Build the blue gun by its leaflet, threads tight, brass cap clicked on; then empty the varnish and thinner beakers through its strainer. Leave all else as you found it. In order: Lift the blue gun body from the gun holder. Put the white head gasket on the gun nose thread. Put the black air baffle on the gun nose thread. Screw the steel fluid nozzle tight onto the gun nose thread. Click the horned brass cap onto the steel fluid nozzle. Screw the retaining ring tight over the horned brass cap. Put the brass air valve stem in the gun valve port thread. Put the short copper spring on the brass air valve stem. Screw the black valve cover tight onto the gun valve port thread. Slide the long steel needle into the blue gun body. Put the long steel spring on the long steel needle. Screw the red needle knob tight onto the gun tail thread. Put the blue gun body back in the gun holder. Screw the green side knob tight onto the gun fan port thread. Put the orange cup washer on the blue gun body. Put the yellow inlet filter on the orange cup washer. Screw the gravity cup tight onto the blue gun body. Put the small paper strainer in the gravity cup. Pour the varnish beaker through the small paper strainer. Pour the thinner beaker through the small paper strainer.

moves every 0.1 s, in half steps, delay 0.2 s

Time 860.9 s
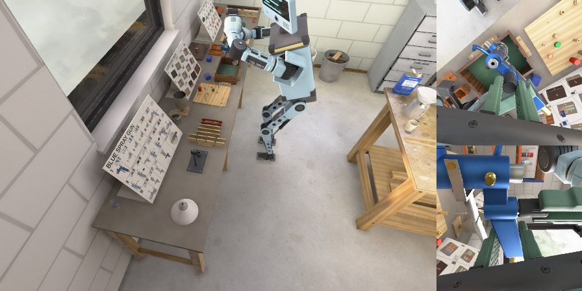C553 R515743665474494404524403499028e592762762 L527738669501600500405501470020e532703594

hold
hold
L499502498499500498510
hold
hold
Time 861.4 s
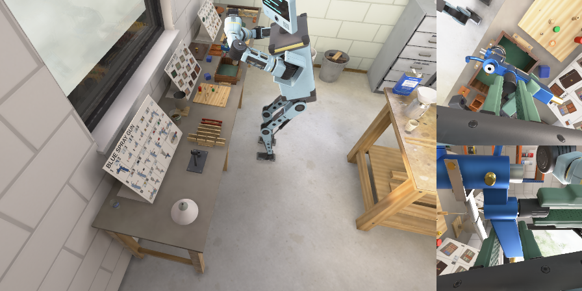C553 R516743665474494404524403500028e592762762 L527738669501600500402501481028e532703595

hold
L503500501500480500500
L503500501498440501500e504486498
L500500500498412501500
L500498500500402500500
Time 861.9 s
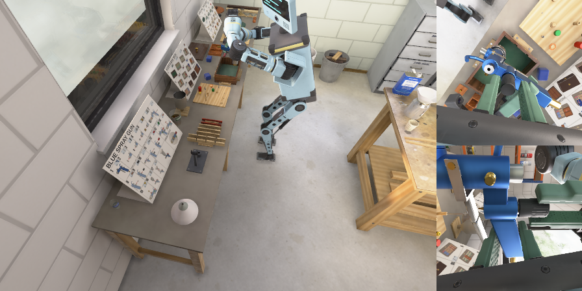C553 R516743665475494403524403500029e592763761 L528739669501600499411501454030e532702594

L500498500500400500500e503486494
L500500500500400500500
L501500502500400500500
L500502500500400500500e503486496
L500498500498400501500
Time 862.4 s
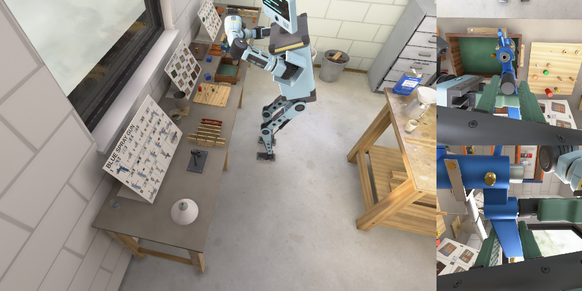C553 R516743665474494404524403500028e592763761 L527739669501600500476501403030e533700594

L502498499500400500500
L500502500500400500500e505484497
L500498500500400500500
L500498500500400500500
L500498500500400500500e507482496
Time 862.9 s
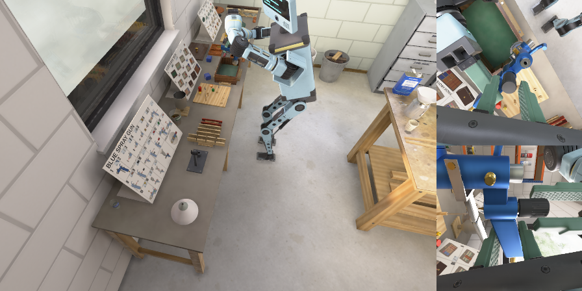C553 R516743665475494404524403500029e592763761 L527739669501600501565500424030e535695593

L500500500500400500500
L500498500500400500500e510478497
L500498500500400500500
L502500499499402498500e511478499
L500500500500402500500
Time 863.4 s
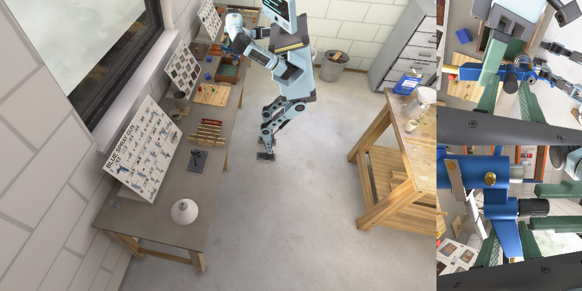C553 R516743665475494404524403500028e592763762 L527739669500600501599500517030e537690592

L500498500500400500500
L502500499500418500500e510482497
L500500500500458500500
hold
hold
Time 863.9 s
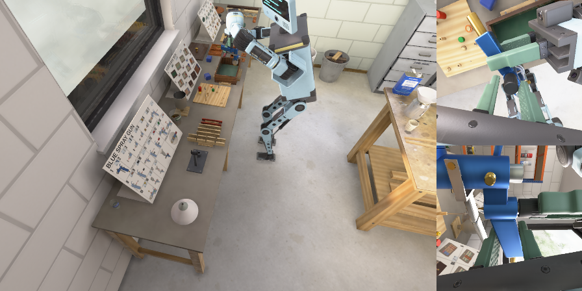C553 R516743665475494404524403500028e592763761 L527738669500600500568500573030e539685592

hold
L500500500500500500470
hold
hold
hold
L499500498500520500500
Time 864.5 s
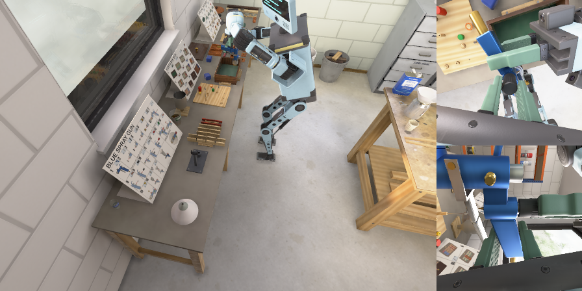C553 R516743665474494404524403500029e592763761 L527739669500600500568500574020e539685592

L499500498500562500500
L499500498500594500500e490518498
L499500498500606500500
L501500497500608500500
L499502498500606500500e491520500
